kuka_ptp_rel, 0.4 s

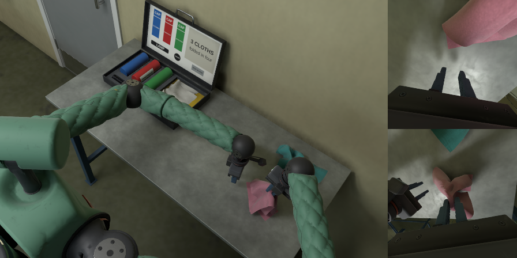R joints 88 76 -90 117 100 -79 39, 649 -416 153, 0 27 -96, 0 -96 -27, 13. L joints 75 4 -85 92 75 -94 13, 671 -256 47, 0 0 -100, -96 -29 0, 30. Torso joints 668. Base. Camera -34 -569 1317, 49 37 -79, 64 -77 3

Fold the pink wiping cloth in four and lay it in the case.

R: PTP_REL {A1 -0.53, A2 0.38, A3 -0.13, A4 -0.35, A5 -0.21, A6 0.39, A7 -0.83}
R: GRIP(8.6)
L: PTP_REL {A1 0.08, A2 -0.36, A3 0.06, A4 -0.43, A5 0.05, A6 -0.07, A7 -0.08}
